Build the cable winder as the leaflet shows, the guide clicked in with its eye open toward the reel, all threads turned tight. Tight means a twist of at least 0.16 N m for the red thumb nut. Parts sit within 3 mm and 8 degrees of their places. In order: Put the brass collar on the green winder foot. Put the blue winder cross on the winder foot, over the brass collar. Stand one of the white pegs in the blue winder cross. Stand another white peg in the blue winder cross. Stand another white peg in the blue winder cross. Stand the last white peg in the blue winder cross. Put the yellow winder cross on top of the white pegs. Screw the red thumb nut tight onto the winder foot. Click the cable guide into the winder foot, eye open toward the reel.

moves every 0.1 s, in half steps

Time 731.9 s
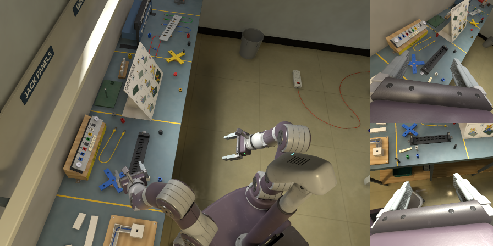C555 R567801425434573519512485598094e603700376 L460792390468552579591495540094e508703324

R500500500500500500491
R496512502 L490506493502488489500
R490532508497502501478 L475518483505470475495
R486560507492502497500 L459534472508448460500
R483584503490504493486 L446548461510430446496
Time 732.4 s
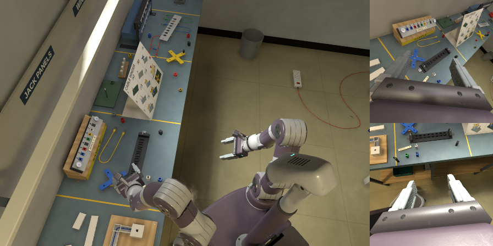C555 R564810426435574517513488598057e602703384 L454797386460557572575475561085e506704326

R487600491489504488500 L447558454515418438500
R495604479487502484490 L453560449518412437497
R501600470486500481500 L464562442519412440500
R506590463486500481496 L474562442520410441496
R509570462488500485500 L484562441522408442500
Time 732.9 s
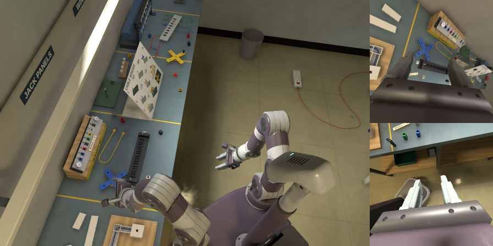C555 R563834421446583509513497599042e597717402 L445812375449571549500444583078e498707330

R510548471493500488500 L494562441523408445495
R507528483496500492500 L516566441515414445500
R503510492 L540570440506424444495
R502500497 L569568438495438443500
L590564435486448442494
